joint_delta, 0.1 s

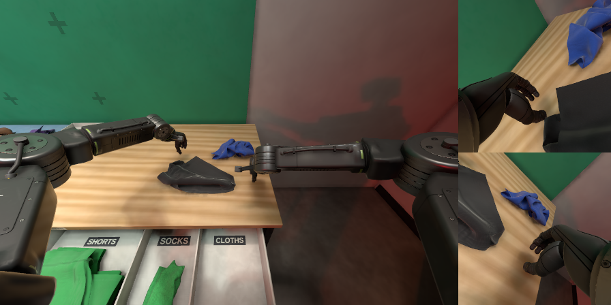R joints 99 28 -111 107 53 -65 89, 544 -52 227, 0 0 -100, 100 5 0, 27, tips 13 20 105, 18 59 106, 3 59 106, -10 60 102, -23 61 92. L joints 97 43 -112 72 82 -41 30, 676 275 233, 0 0 -100, -99 12 0, 29, tips 13 -18 105, 18 -60 106, 3 -60 105, -11 -61 102, -23 -62 92. Torso joints 633. Base. Head 5 40. Camera 139 8 683, 76 7 -65, 9 -100 0

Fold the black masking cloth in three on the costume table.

R497488502494501487516501t499499500i500501500m500501500r500501500l500502500 L499494498499491499518499t500500500i501501500m500499500r500500500l499500500 B500500500
